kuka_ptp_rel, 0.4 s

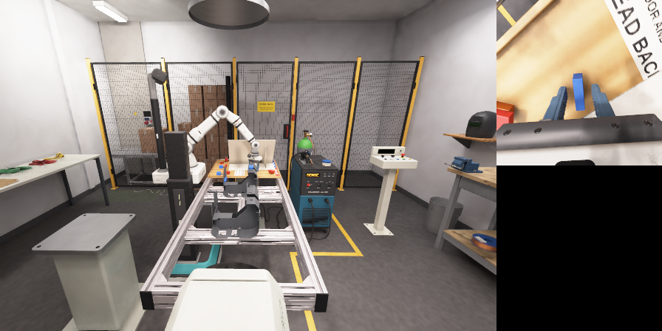R joints 82 43 99 -1 38 -52, 134 -557 71, -1 -1 -100, 50 87 -1, 37. Torso joints 605. Base. Camera -1567 -531 638, 96 2 -30, 2 -100 0

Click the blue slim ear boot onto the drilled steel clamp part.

PTP_REL {A1 0.00, A2 -0.05, A3 -0.02, A4 0.00, A5 0.09, A6 0.00}
GRIP(0.3)
